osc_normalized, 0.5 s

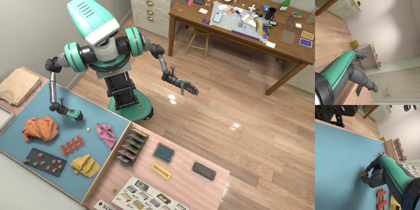R 276 -388 34, 32 -5 -95, 16 99 0, 4, tips 15 32 124, 17 59 126, 6 44 71, -10 40 63, -21 39 58. L 483 451 329, 98 -2 18, -6 -96 27, 96, tips 15 12 123, 21 -106 124, 4 -106 125, -13 -107 122, -28 -104 102. Base. Camera 942 61 1390, -38 13 -91, 33 94 -1

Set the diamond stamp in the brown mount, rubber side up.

[-0.006, 0.003, 0.144, 0.000, 0.000, 0.000, 1.00, 0.001, 0.011, -0.002, 0.002, -0.017, -0.005, 0.001, 0.002, -0.035, 0.001, 0.000, -0.028, -0.003, 0.005, -0.018, 0.000, 0.000, 0.000, 0.000, 0.000, 0.000, -1.00, 0.000, 0.000, 0.000, 0.000, 0.000, 0.000, 0.000, 0.000, 0.000, 0.000, 0.000, 0.000, 0.000, 0.000, 0.000, 0.000, 0.000, 0.000]
